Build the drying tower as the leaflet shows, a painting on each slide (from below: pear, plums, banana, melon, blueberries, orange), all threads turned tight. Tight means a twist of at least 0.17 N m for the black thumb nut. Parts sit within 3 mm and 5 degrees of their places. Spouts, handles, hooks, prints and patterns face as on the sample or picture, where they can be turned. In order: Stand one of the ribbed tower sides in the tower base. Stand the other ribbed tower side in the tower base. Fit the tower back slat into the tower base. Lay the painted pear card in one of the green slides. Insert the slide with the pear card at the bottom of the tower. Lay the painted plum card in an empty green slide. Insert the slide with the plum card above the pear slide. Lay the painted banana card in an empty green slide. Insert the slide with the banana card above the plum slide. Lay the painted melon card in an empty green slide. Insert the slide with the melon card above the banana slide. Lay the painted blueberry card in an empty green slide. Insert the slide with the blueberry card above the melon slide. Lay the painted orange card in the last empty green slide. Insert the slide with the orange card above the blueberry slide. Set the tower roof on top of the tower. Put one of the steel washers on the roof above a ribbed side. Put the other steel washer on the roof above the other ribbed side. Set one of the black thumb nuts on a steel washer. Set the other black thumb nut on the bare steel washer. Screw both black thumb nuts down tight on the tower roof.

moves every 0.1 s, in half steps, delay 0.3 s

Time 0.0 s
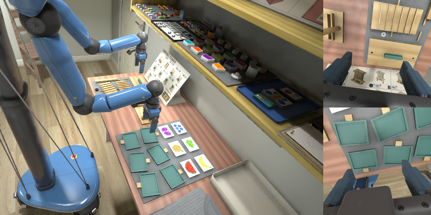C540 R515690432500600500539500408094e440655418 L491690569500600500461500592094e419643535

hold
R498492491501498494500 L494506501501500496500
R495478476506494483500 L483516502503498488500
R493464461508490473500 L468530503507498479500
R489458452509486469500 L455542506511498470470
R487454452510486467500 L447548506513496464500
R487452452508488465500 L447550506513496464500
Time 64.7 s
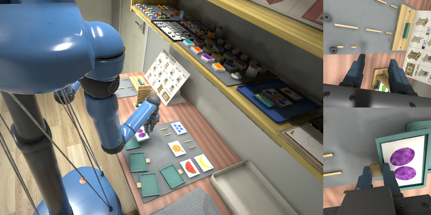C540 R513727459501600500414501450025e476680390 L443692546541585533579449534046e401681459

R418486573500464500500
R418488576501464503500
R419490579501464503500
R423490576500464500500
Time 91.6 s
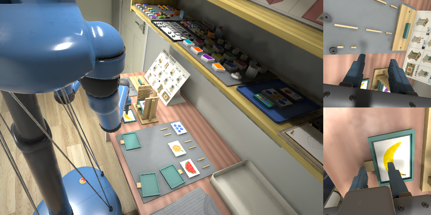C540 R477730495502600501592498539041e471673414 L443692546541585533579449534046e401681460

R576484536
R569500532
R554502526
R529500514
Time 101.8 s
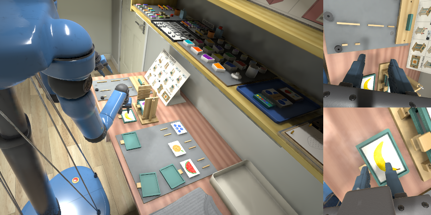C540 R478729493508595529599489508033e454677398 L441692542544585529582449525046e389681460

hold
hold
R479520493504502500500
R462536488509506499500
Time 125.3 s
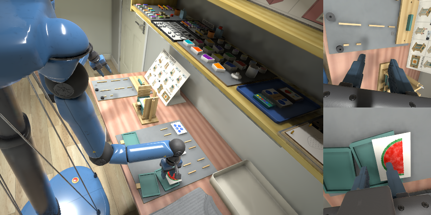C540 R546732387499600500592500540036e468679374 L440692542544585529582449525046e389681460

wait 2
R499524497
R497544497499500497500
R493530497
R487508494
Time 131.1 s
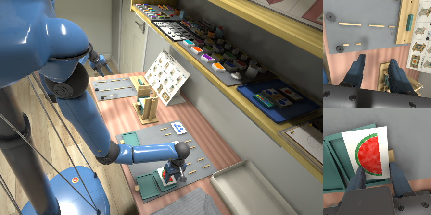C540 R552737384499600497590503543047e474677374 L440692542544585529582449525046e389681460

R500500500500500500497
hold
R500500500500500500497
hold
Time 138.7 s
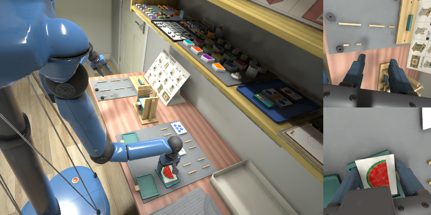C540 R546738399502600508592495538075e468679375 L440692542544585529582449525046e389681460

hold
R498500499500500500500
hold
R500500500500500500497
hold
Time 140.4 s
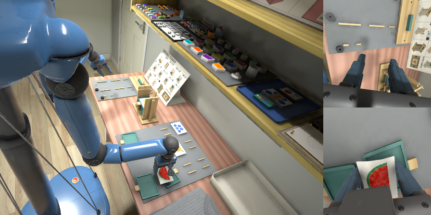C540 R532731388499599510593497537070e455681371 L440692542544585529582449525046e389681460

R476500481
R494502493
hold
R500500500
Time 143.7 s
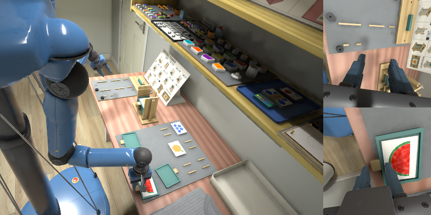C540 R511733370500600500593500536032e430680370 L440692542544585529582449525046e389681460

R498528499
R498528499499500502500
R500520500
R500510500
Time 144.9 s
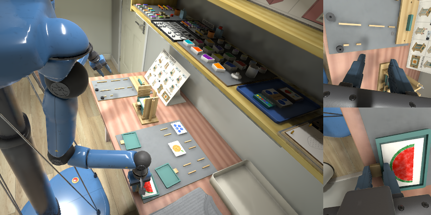C540 R510738370500600500593500536025e430680370 L440692542544585529582449525046e389681460

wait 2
R499484502
R496466509
R487464540
R479470576
R472474597
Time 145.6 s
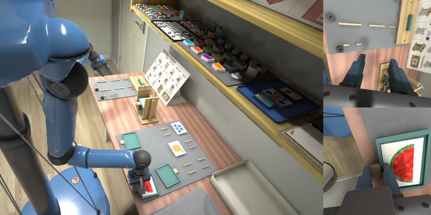C540 R509734372500600500593500536025e430680370 L440692542544585529582449525046e389681460

R469476604
R469480604502498501500
R470480605
R470478605
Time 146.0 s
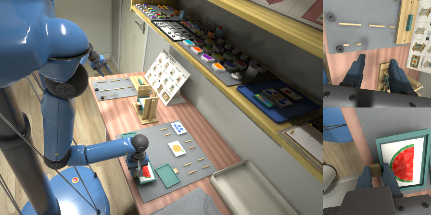C540 R503728393500600499593500537025e429679363 L440692542544585529582449525046e389681460

R470478605
R470478607
R468478606
R468478606502498501500
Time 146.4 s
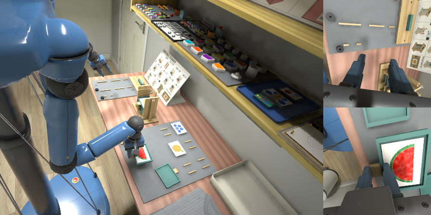C540 R497724413501600499593500537025e438681362 L440692542544585529582449525046e389681460

R470480605
R470478605
R470478607
R470478607
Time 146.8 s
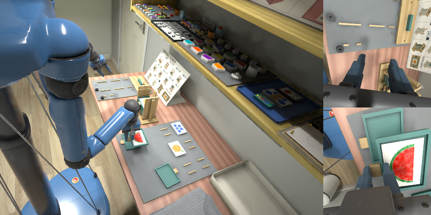C540 R490720436501600499592500538025e448681371 L440692542544585529582449525046e389681460

R470478605
R470476605502498501500
R470476605
R469478604
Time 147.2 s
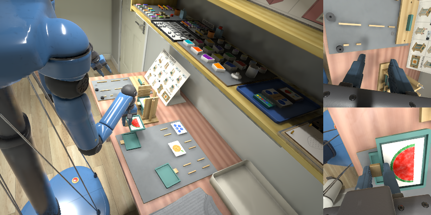C540 R483714462500600499592500538025e455679389 L440692542544585529582449525046e389681460

R469478602
R475482598
R486488588
R501496555
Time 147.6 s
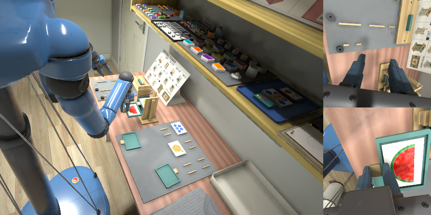C540 R477710482500600500592500539025e457673408 L440692542544585529582449525046e389681460

R512504523
R512506503500498500500
hold
hold
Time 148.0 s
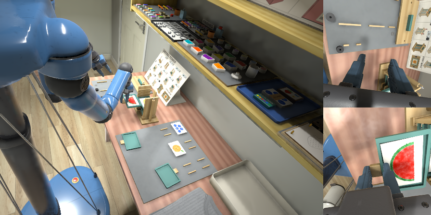C540 R476710496500600500592500539025e459666419 L440692542544585528582449525046e389681460

hold
R506500502
R517500507503500499500
R537500516
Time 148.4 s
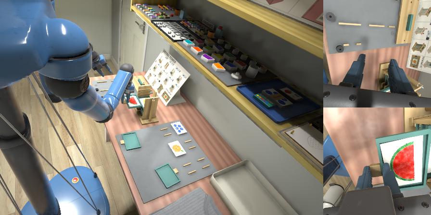C540 R477710495500600500592500540025e459666419 L440692542544585529582449525046e389681460

R556500522
R567500526
R568500529
R563500527
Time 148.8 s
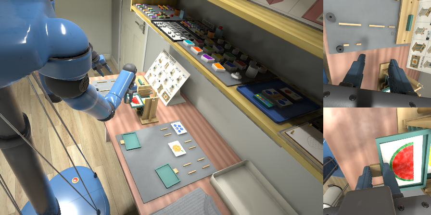C540 R484710499500600501592500540025e462663422 L440692542544585529582449525046e389681460

R550498521
R528498510
R510498502
hold
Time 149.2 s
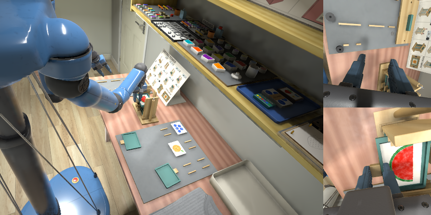C540 R499710505500600500592500540025e470656429 L440692542544585529582449525046e389681460

hold
R500502500
R501506503500500500510
R502504501500500500506
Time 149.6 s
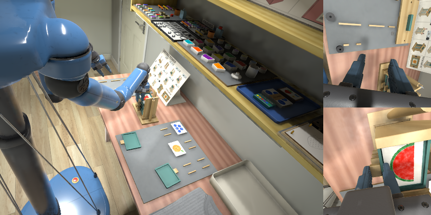C540 R499710505500600501592499540025e470655430 L440692542544585529582449525046e389681460

hold
hold
hold
hold
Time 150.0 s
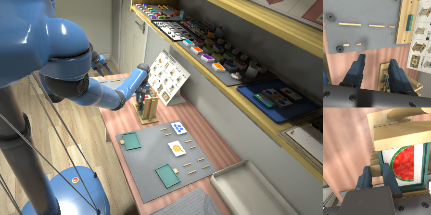C540 R500711505500600501592499540031e470655430 L440692542544585529582449525046e389681460

R500498500500500500503
R500496500
R498496499
R498500499
R500506500497500501500
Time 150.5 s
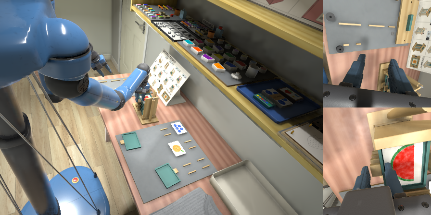C540 R500711505500600501592499540034e470655430 L440692542544585529582449525046e389681460

hold
R502500501500502500500
R502490501
R496478498
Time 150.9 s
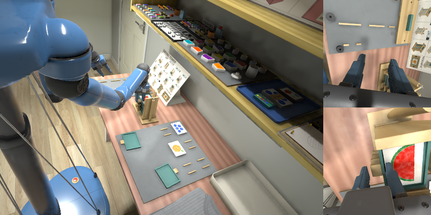C540 R499711505500600500592500540034e471654431 L440692542544585529582449525046e389681460

R471480486
R448490469500498500500
R453498443
R472500418500496500500
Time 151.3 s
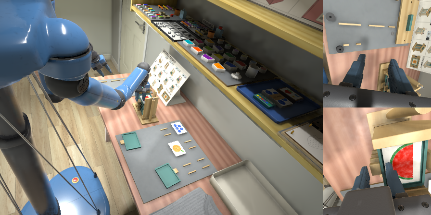C540 R499708505500600500592500539034e469656429 L440692542544585529582449525046e389681460

R498504403500496500500
R521508400500496500540
R540514411499496502540
R559518423497494501540
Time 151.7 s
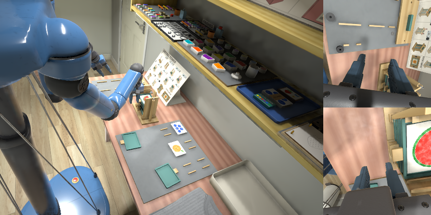C540 R491708488501600501591499541034e464668415 L439692542545585528582449525046e389681460

R577522437498494499540
R590526447500494500540
R595528451500494500527
R595526451498494499500
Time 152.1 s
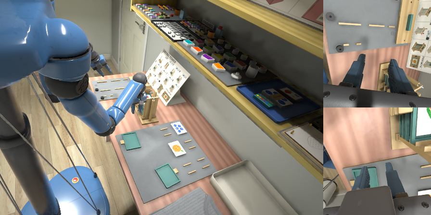C540 R503712470500600501589500545051e466673403 L440692542544585529582449525046e389681460

R597526452498494499500
R596526454501494498500
R596526454501496498500
R595526456498496499500
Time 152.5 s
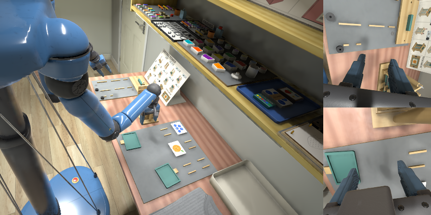C540 R522717461499600500587500549078e473672400 L440692542544585529582449525046e389681460

R595526456498496499500
R597526457501496498500
R597526457501496498500
R592524459
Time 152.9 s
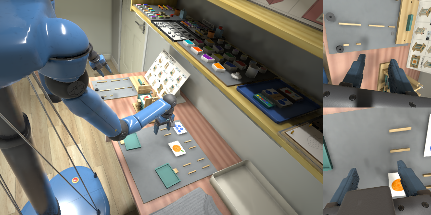C540 R543723451499600500586501552078e484668399 L440692542544585529582449525046e389681460

R568516468
R538508482501498498500
R516502494
R503500499
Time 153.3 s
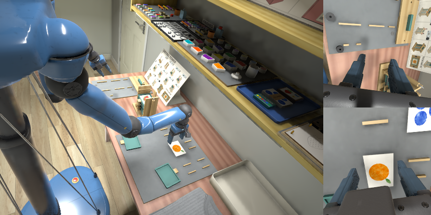C540 R563729441499600500584500554078e497661400 L440692542544585529582449525046e389681460

hold
hold
B500501500
B504506498
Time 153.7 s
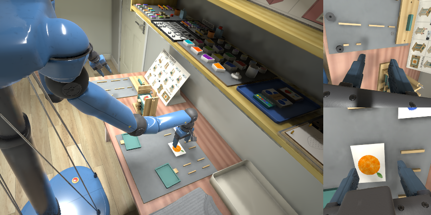C540 R567730440500600500584500554078e498660400 L440692542544585529582449525046e389681460

B511516494
B519528490
B525539487
B529546485
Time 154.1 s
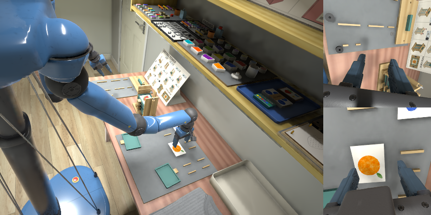C540 R567729441500600501584499554078e498660402 L441691544545585529582448524046e389681464

B531549484
B532549483
B530546484
R502500494500500500500 B526540485
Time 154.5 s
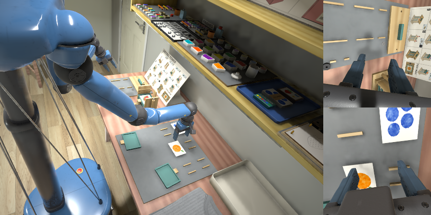C540 R569730458500600500587500550078e498660421 L447692567546585526583449521046e392681487

R501500496 B521532488
B515522492
B507511496
hold
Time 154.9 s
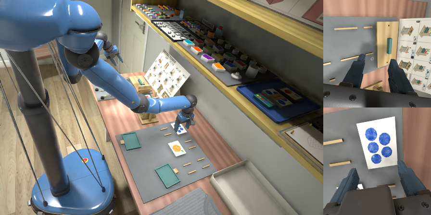C540 R572730474500600500589500546078e499660439 L456692588547585524584449517046e396681510

hold
hold
hold
hold
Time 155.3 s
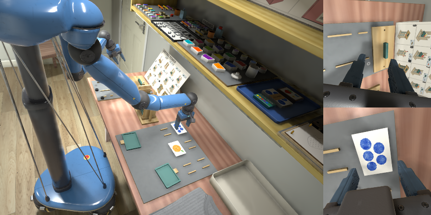C540 R572730474500600500589500545078e500660441 L456692589547585524584449516046e397681513

hold
hold
R499498498
hold
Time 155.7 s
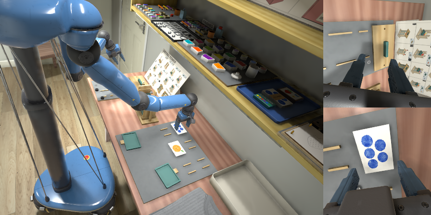C540 R572730474500600500589500545078e499660441 L456692589547585524584449516046e397681513

hold
R500514500
R500536500
R501540498
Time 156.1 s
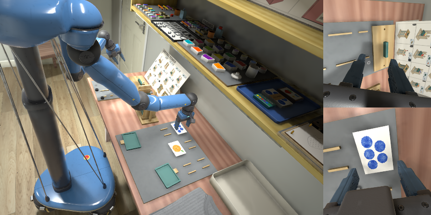C540 R572730474500600500589500545078e499660441 L456692589547585524584449516046e397681513

R501530498
R499516498
R499506498
hold
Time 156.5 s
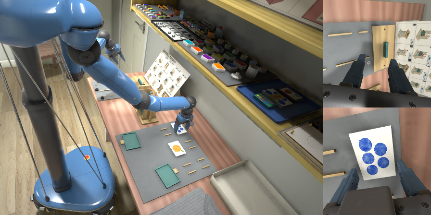C540 R572737474500600500589500545078e501658442 L456692589547585524584449516046e397681513

R499500502500500500497
hold
R500498500
R501498498500500500497
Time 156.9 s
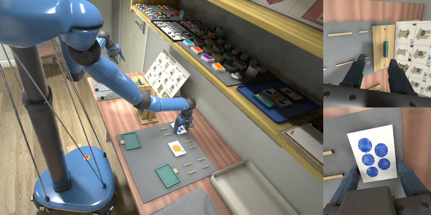C540 R572738473500600500589500545078e501658442 L456692589547585524584449516046e397681513

hold
R500500500500500500497
hold
hold
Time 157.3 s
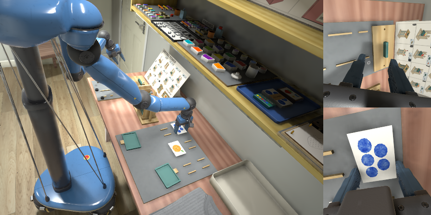C540 R572738473500600500589500545072e501658442 L456692589547585524584449516046e397681513

hold
hold
R494476498
R485456493
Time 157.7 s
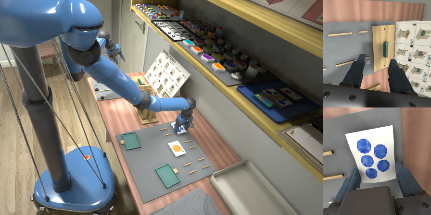C540 R572738474500600500589500545070e501658442 L456692589547585524584449516046e397681513

R453466477498502499500
R421486459496504499500
R404496452494504498500
R400496451494502498500
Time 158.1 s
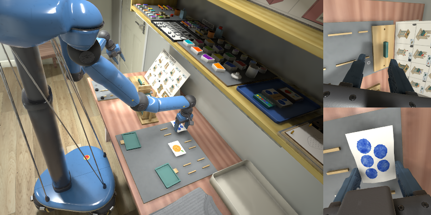C540 R567732471501600500589500545070e494664439 L456692589547585524584449516046e397681513

R398498450496502499500
R398500450496504499500
R401500449494504500500
R401498449494504500500
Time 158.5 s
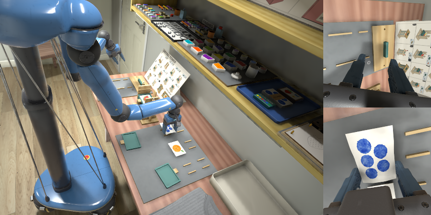C540 R543731459503600496591499542070e472677429 L456692589547585524584449516046e397681513

R398498450496504499500
R398498450496504499500
R400498451494504498500
R402498451494504500500
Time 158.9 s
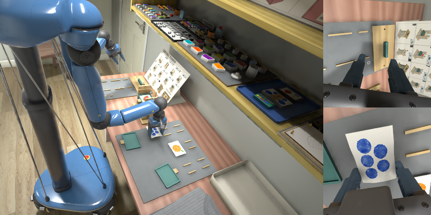C540 R521730448504600493592499540070e450681419 L456692589547585524584449516046e397681513

R415498457496502501500
R431498464498502499500
R458500479498502499500
hold
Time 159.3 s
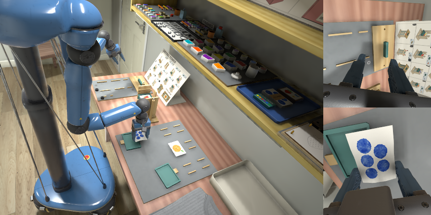C540 R503729439505599489593500538070e430680409 L456692589547585524584449516046e397681513

R500500500
hold
hold
hold
